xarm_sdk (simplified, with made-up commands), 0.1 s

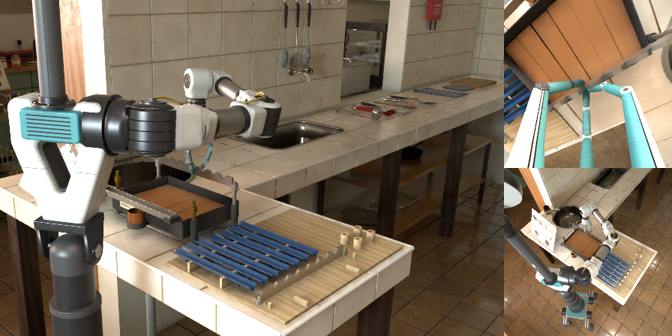R 598 -115 153, -6 3 -100, 100 -4 -6, 9, tips 0 -14 199, -2 6 195, -12 2 199. Base. Camera -1115 -669 743, 93 20 -31, 21 -98 2
arm.set_servo_cartesian([598.4, -114.8, 152.9, -176.3, -1.5, 87.7])
arm.set_gripper_position(43)
arm.move_thumb(0.0, -14.2, 199.0)
arm.move_index(-1.9, 6.1, 195.2)
arm.move_middle(-11.6, 2.2, 199.1)
base.move(0.0, 0.0, 0.0)

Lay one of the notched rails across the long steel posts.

arm.set_servo_cartesian([598.2, -114.9, 152.6, -176.2, -1.5, 87.8])
arm.set_gripper_position(80)
arm.move_thumb(0.0, -20.2, 199.0)
arm.move_index(7.1, 9.1, 196.2)
arm.move_middle(-16.7, 6.2, 199.1)
base.move(-0.1, 0.1, 0.0)
